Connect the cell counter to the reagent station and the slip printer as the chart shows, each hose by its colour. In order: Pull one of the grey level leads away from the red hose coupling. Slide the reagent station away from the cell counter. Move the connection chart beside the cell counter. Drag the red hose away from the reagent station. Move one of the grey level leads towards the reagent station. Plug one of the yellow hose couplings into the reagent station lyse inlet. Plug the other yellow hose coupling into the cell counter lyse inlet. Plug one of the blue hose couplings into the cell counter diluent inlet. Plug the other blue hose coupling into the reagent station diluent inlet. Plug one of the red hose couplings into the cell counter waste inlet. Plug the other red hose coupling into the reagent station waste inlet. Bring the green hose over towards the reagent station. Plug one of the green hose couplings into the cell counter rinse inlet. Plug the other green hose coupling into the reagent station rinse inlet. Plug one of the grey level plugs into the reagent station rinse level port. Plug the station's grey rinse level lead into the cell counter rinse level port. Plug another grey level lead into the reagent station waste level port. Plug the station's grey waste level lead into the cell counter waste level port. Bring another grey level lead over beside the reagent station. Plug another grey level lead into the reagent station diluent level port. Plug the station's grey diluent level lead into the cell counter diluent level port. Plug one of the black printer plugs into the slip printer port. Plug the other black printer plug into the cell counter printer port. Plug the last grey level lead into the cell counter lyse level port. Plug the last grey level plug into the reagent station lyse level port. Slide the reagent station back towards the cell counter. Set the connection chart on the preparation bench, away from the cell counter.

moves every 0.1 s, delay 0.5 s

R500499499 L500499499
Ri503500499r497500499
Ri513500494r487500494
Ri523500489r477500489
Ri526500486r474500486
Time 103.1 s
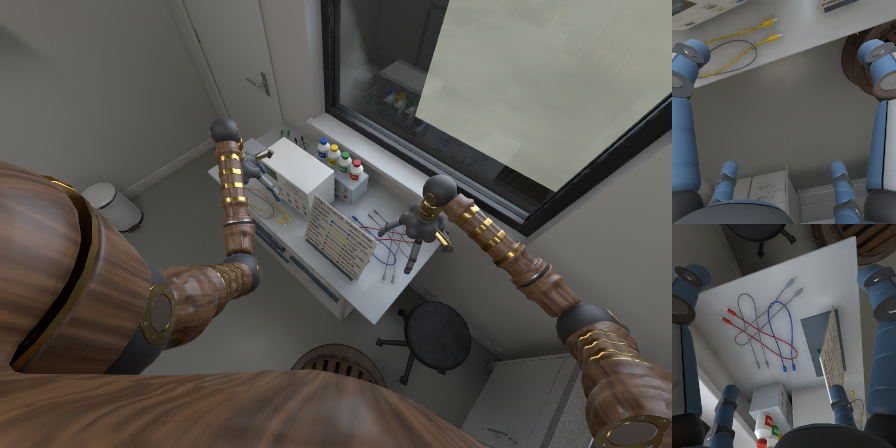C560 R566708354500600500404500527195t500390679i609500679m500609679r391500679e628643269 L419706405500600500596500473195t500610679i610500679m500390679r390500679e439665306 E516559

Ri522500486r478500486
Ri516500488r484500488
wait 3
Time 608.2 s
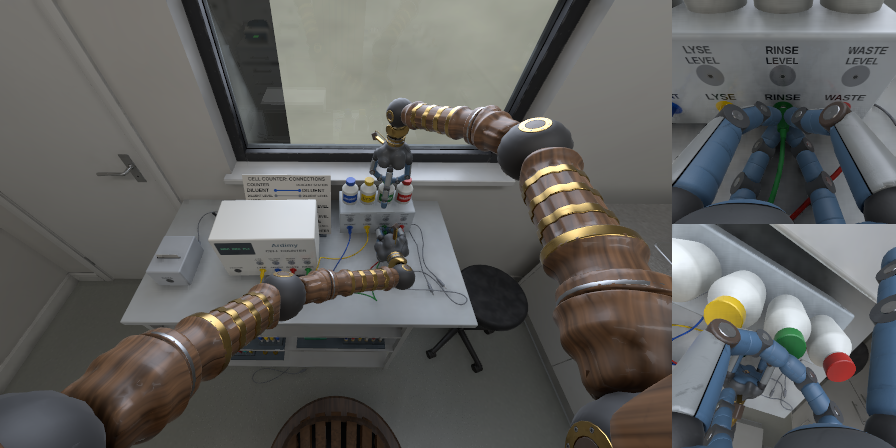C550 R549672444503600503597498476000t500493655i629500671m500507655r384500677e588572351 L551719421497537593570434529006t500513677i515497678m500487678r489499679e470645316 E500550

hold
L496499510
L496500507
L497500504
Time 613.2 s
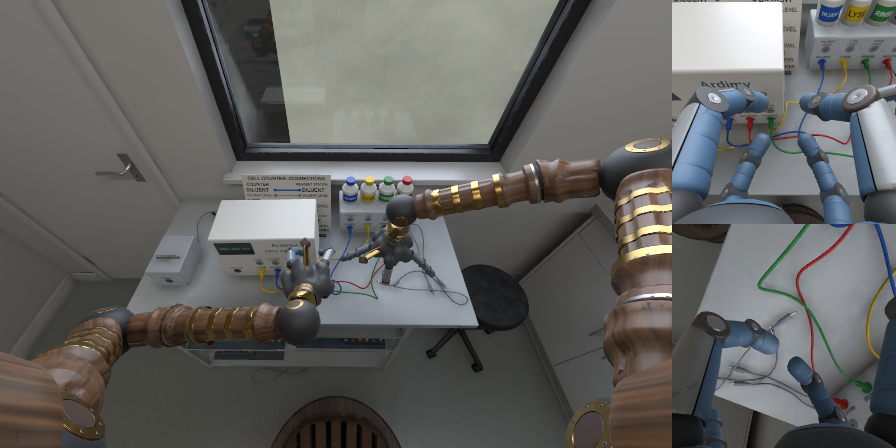C551 R541698364500600500520500598021t500479663i644500660m500520663r354500658e624572334 L483668352500557582570442541056t500538679i538500679m500462679r462500679e381645292 E500550

R498537502501503500500e488529500
R499525500e491519500
R500512499
R500503498
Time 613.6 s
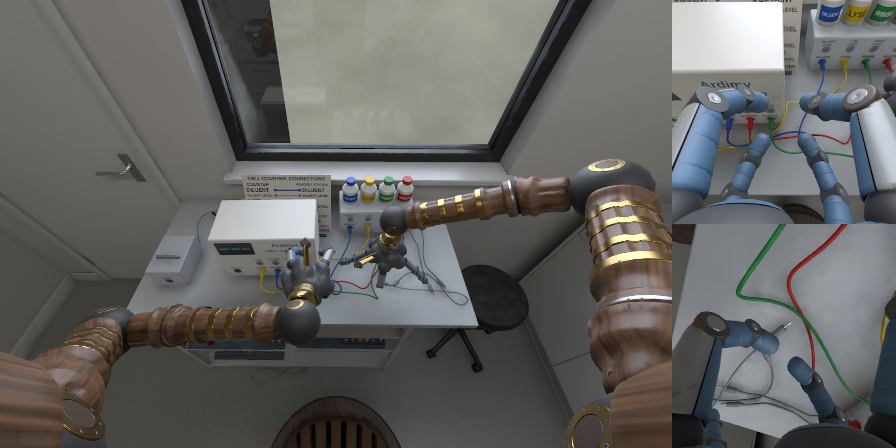C551 R540716368500600499528501596021t500479663i644500660m500520663r354500658e618586335 L483669352500557582570442541056t500538679i538500679m500462679r462500679e381645292 E500550

hold
hold
hold
hold
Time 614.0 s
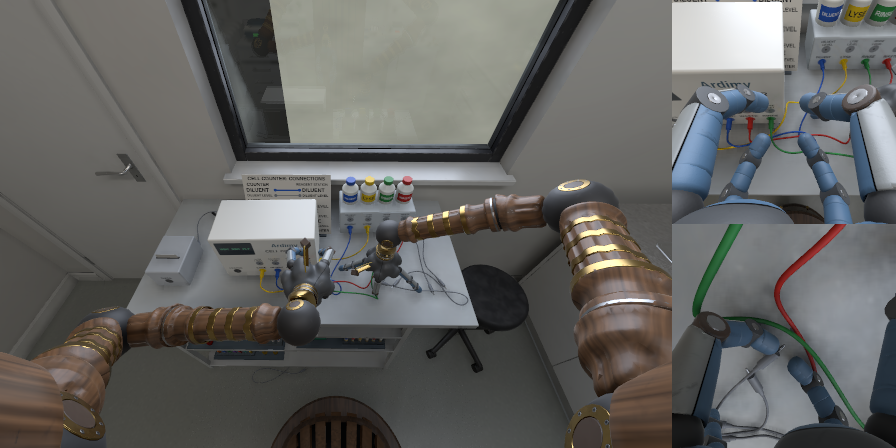C551 R539729369500600499530500595021t500479663i644500660m500520663r354500658e615595335 L483668352500557582570442541056t500538679i538500679m500462679r462500679e381646292 E500550

R500500499
hold
hold
hold
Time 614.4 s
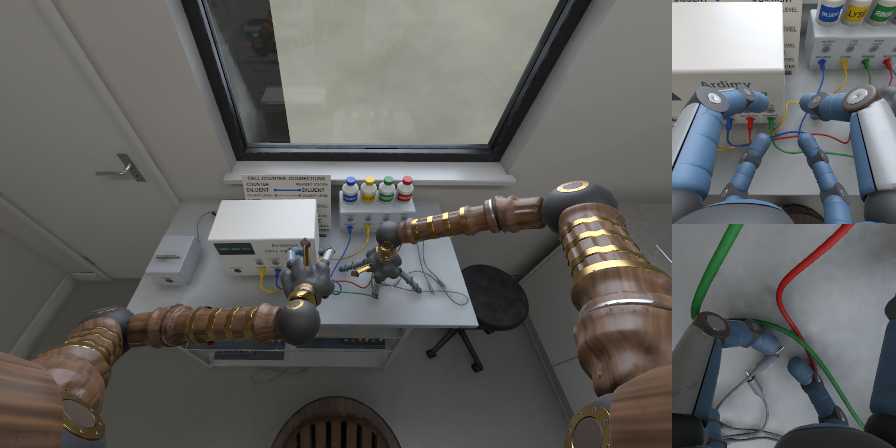C551 R539728369500600500530500595021t500479663i644500660m500520663r354500658e615595335 L483668352500557582570442541056t500538679i538500679m500462679r462500679e381645292 E500550

R500499499
R500499498
R500499495
R500499495
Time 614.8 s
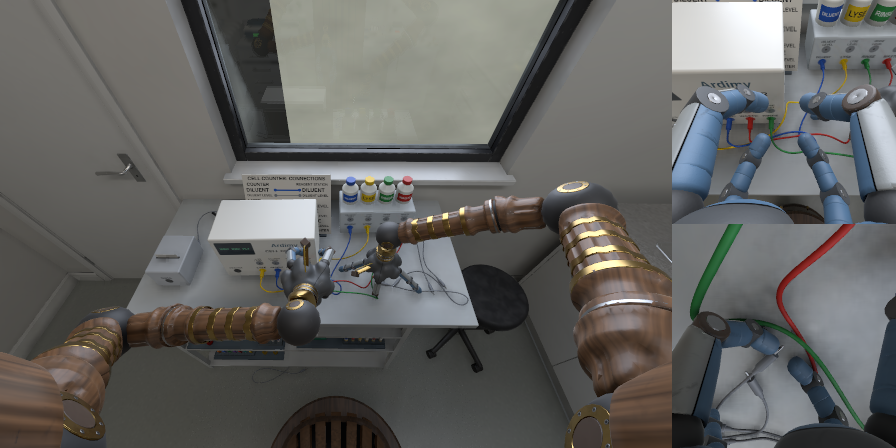C551 R539729369500600500530500595021t500479663i644500660m500520663r354500658e615595335 L483668352500557582570442541056t500538679i538500679m500462679r462500679e381645292 E500550

R500499497
hold
hold
Rt500505500i502500498m500495500
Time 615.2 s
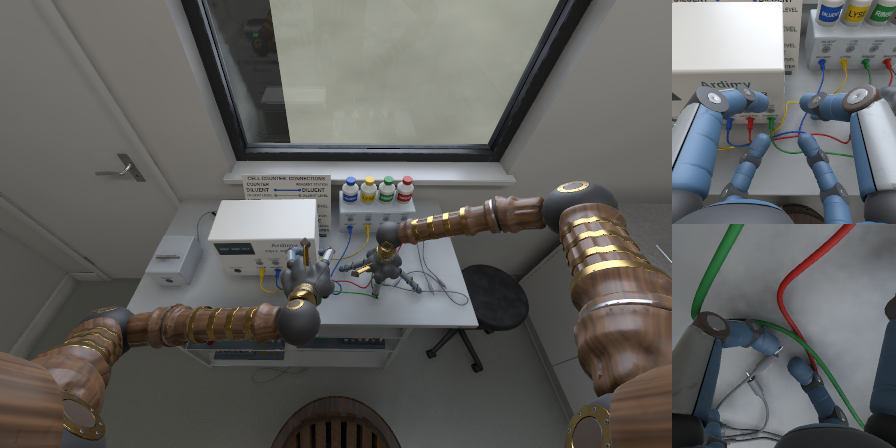C551 R540729368500600500530500595021t500479663i644500660m500520663r354500658e615595335 L483668352500557582570442541056t500538679i538500679m500462679r462500679e381645292 E500550

hold
Rt500505500m500494500
Rt500505500i503500497m500494500
Rt500505500m500494500
Rt500505500m500494499
Rt500505500m500494499
